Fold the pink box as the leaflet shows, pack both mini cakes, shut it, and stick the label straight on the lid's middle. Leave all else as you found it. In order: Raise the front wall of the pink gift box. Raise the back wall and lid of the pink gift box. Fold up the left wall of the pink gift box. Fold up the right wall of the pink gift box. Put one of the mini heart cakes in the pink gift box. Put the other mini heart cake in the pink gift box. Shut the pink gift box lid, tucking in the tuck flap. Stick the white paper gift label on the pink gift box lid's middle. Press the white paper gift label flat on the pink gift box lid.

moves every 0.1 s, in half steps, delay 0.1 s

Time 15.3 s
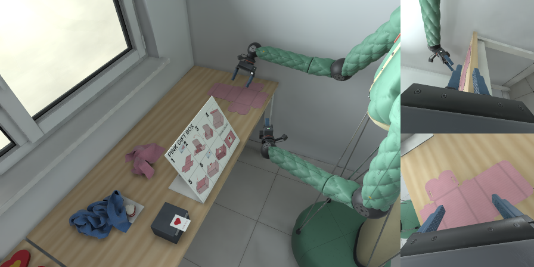C545 R538744594454579459434501576110e668701544 L569760521513500599502600500026e631724366

R497498499 L506502501
L503498501
hold
hold
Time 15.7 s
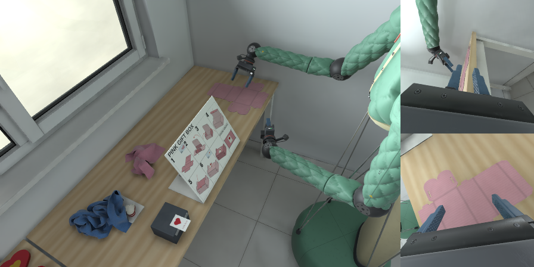C545 R538745595454579459435500576110e667700544 L571761521512500599500600500026e632723367

hold
hold
hold
R502494499
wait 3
R501518497 L501498497501500502500
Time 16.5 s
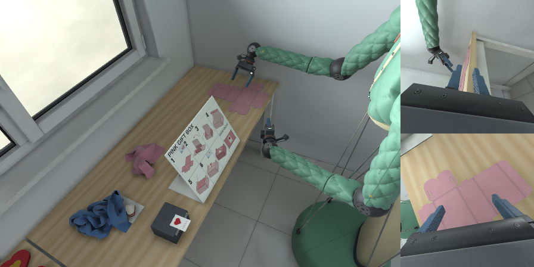C545 R538745595454579459435500576110e667700544 L571761521512500599500600500026e632723367

R502540499
R502564499501498502500
R500570500e474500491
R501562497e472500490
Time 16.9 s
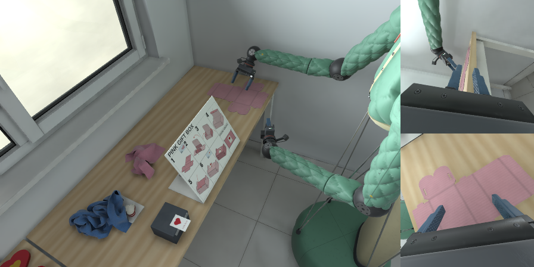C545 R538752595453579459434500575110e666700544 L571761521512500599500600500026e633723367

R501542494e476500492
R502522489 L501496497
R506510477
R512504453
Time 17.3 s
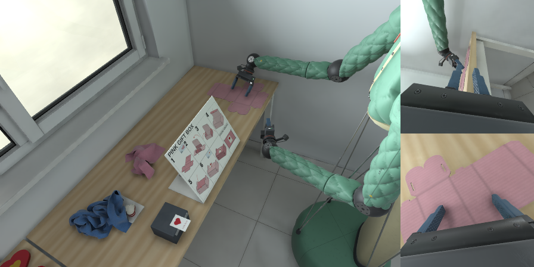C545 R538763595453578459434500575110e663701541 L571761521512500599500600500026e633723367

R515504429502502499500
R516504414
R516504409e535532452
R516504409e531530450
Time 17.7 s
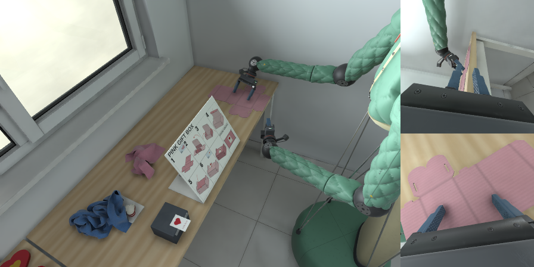C545 R540763583454579460434500576109e671706536 L571761521512500599500600500026e632723367

R513504412e530528451
R512504429
R508504448
R506504469
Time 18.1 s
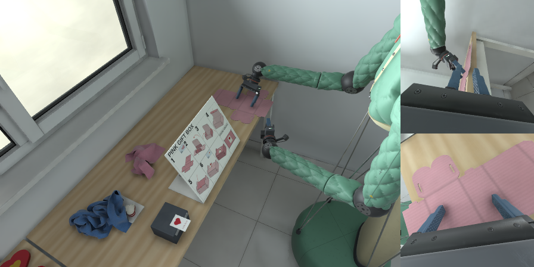C545 R543763567454579460434500576109e678711527 L571761521512500599500600500026e632724368

R505504482
R502504489
hold
hold
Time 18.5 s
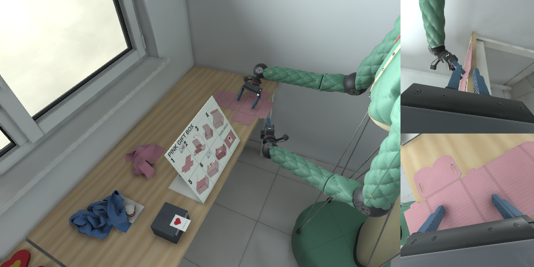C545 R544763564453579460435500576110e680712525 L571761521512500599500600500026e632724368

hold
R501492494 L497500509
R500480500500500500500 L491506523
R494462523493502497500 L488508539
R488452549487504492500e453476537 L487510548500498500500
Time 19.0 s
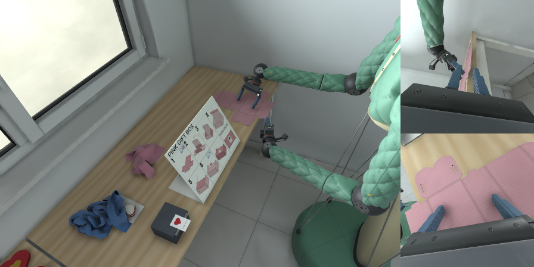C545 R544762564454579460434500576110e680712526 L570762524512500599500600500026e631724370

R483450574479504487500e428464554 L493508553
R479456587475504485500e414454566 L498502550
R480456598474504484500e407442573 L503498544
R480458591474504484500 L505496535
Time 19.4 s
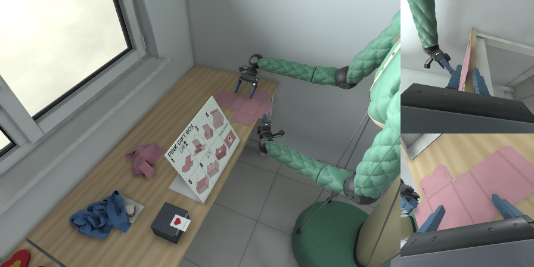C545 R540753578458576450437515576110e669706536 L568764534512500599500600500026e629723381

R482462577479504487500 L504496524
R489474551487504492500 L503496512
R495482525494502495500
R498488508 L502496499
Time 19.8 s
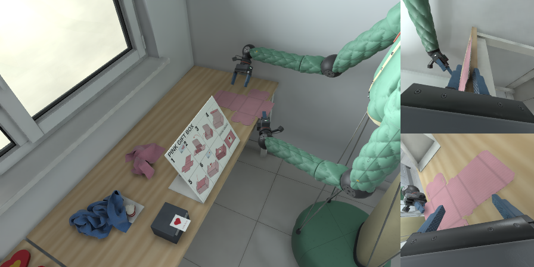C545 R537747594463571440441532574110e655695547 L569764540511500599500600500026e628722385

hold
hold
R502498499500500500500 L502498499
hold
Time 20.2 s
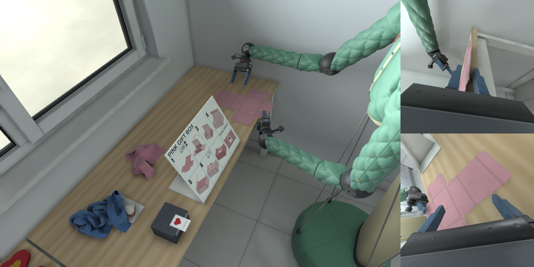C545 R536746595464571439442534574110e654694548 L569764541511500599500600500026e628722386

hold
hold
L501496497500500500474
R501496497
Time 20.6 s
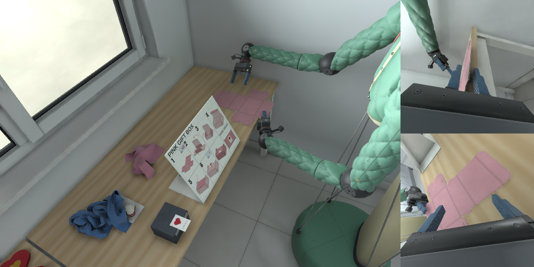C545 R537746596464571439442534574110e654694548 L569764541511500599500600500026e628722386

hold
hold
R501500497 L501498497502500503500
R499510496 L501498497507500510500
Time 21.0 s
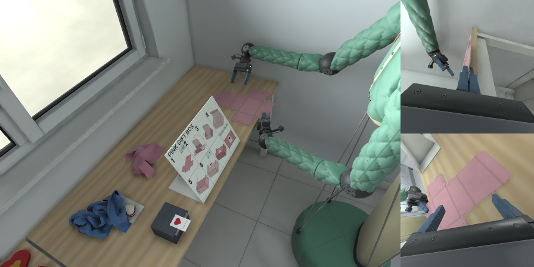C545 R536746596464571439442534574110e654694548 L569764541511500599500600500001e628722386

R499522496 L500500500511500519500e496498522
R498534494 L500500500515500526500e483498521
R497536488 L499500498516500528500e476498519
R491528480 L499500498513498523500e475496517
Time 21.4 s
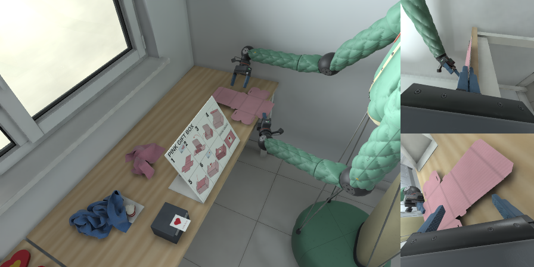C545 R536752595464571439442534574110e652694548 L569765541512493599486599508001e628722388

R485518471 L499498498509500513500
R481506462 L501498497503500505500
R482500464e479506483 L501496497497500495500
R489496476 L502494496490500482500
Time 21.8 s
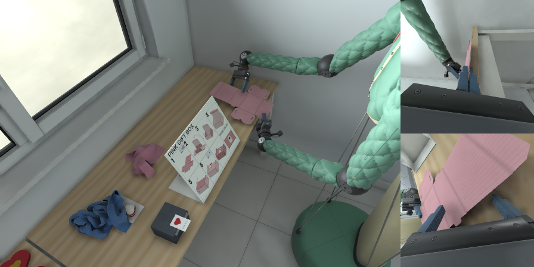C545 R533756589464571439442534574110e651695545 L569765541512490599478597513001e626722389

R495496489 L502494496485500474500
L503494498481500469500
L502490499482500466500
L501486497481502465500e445502469
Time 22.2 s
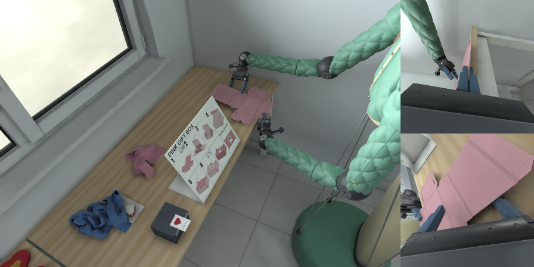C545 R532756587464571439442534574110e650696543 L569764541511499599496600502001e624723384

L499484498481502465500e434500467
L499484498479502466500
L498482501479502466500
R502496496 L497482499480502467500
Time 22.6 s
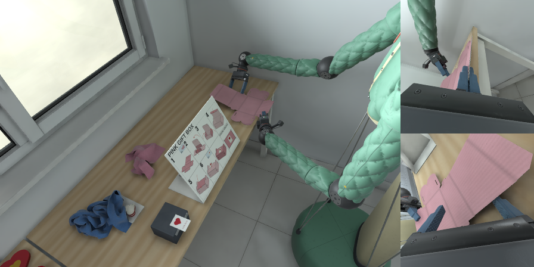C545 R531756587464571439442534574110e650696543 L569762541511510599521597488001e614723376

L497484499481504465500
L496484501481504465500
R501496497 L495484503481504465500
L495484503479502466500
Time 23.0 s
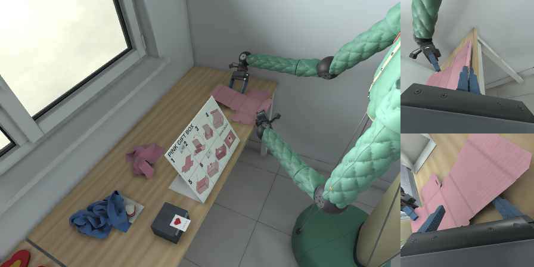C545 R532756587464571439442534574110e650696543 L567759541515520597543587476001e599721370

L495486503479502466500
L493484504480504463500
L493486504480504463500
L493486504481502465500
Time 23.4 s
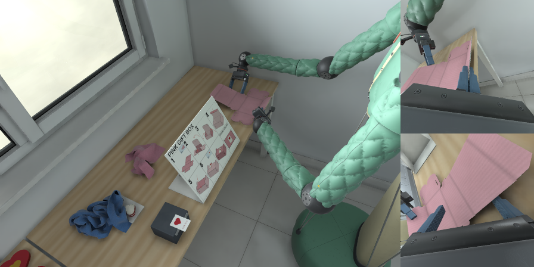C545 R532756587464571439442534574110e650696543 L566756542521529593562569464001e586718370

L493488504479502466500
R501492497 L491488504479504466500e461484531
R501488497501498502500 L489490505481504465500e460484534
R499484496 L489492505481502465500
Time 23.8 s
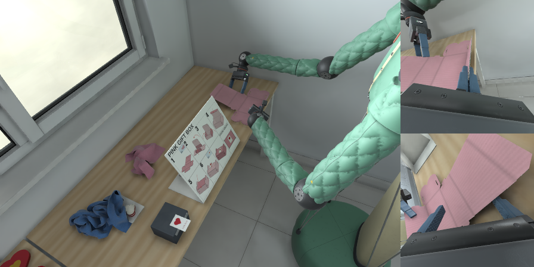C545 R532756588464571439442534574110e650696543 L564755544529536588577547456001e580716373

R499484496501498502500 L492492506479502466500
R498482497501496502500 L492492506479502466500
R499482498502496503500 L490494507479502466500
R499480498 L490496507479502466500
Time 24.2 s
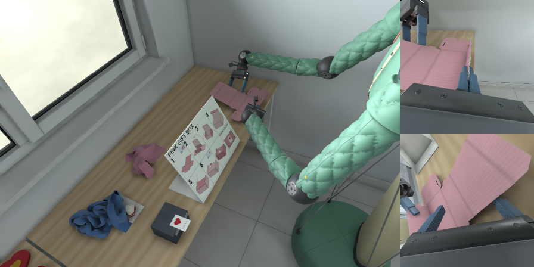C545 R531753587464571439440533573110e651696544 L561753545538540583585520451001e575714378

R501480497499498503500 L489498505480502467500
R502478496501496504500 L489498505483502471500
R509468492503492508500 L492498503485502474500
R520452487505488511500 L497498502490502485500
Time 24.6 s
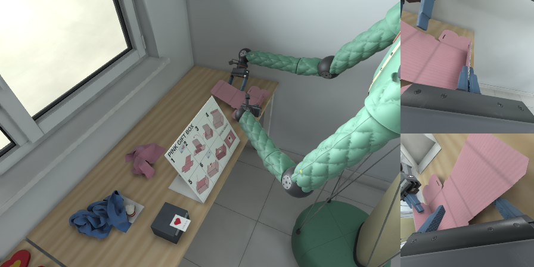C545 R531750587464571439438530572110e651696544 L559753547548540578587494450001e571712383

R533442480504484517500e525510498 L500498500496502493500
R544444472504482519500
R556458465500480522500 L502500499
R565474461497482521500
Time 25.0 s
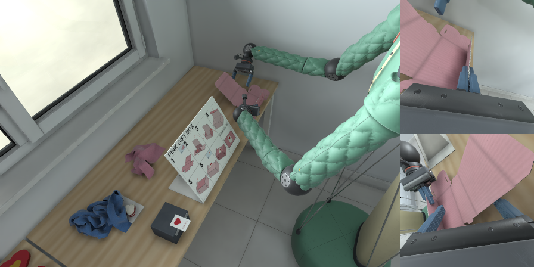C545 R538739584462569438428520566110e660699543 L558753547550540577586487451001e570711385

R568494458496482522500e554524476 L500500500499504503500
R565512456493484522500e548526467
R562526456491486523500e542526466 L502498499
R556534457490488524500e537522465 L504498495
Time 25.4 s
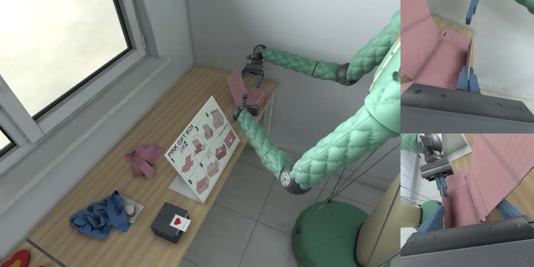C545 R551739576459560432418509557110e674705538 L558753547551540576586488450001e570711386

R551542458489490522500e528520466 L513496491
R545552460489492520500e521518467 L525496483502500503500
R542556462492496513500e517516472 L536496478
R537556463493498507500e514512474 L541496475502498503500
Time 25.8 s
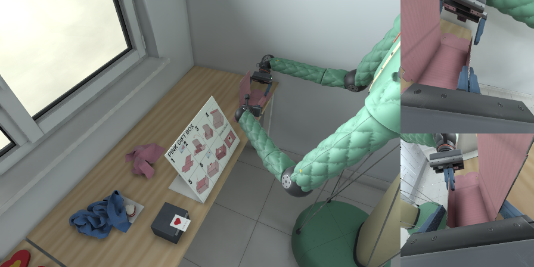C545 R561749568455549425414500552110e683710530 L562753545550540576585489449001e571712384

R535558462495498503500e510510476 L542496476503498505500
R526548470495498503500e502508482 L534498479504500507500
R517534479 L522496485504500507500
R510522486 L515498490
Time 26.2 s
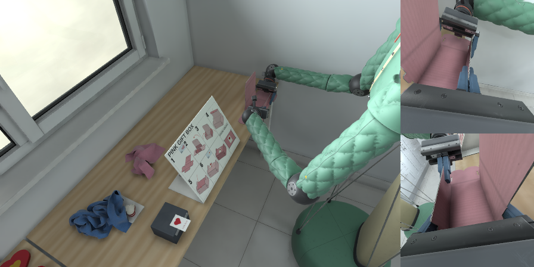C545 R567759562454544423414499551110e687713524 L569753541549541577586494449001e574714377

R504510492 L508496494502500503500
R503504493 L503496498
hold
R501498497498500501500 L501496497
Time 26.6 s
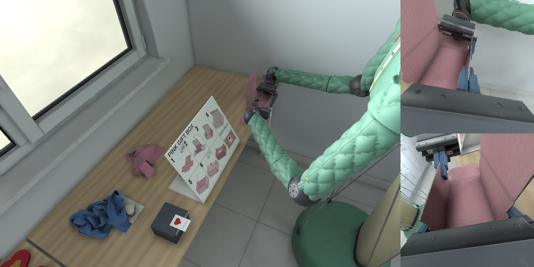C545 R568762560455544423414500550110e688713523 L571753540548541578586496449001e575714376

R501496497
hold
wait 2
R502496499502500499494 L501496497500498500515
hold
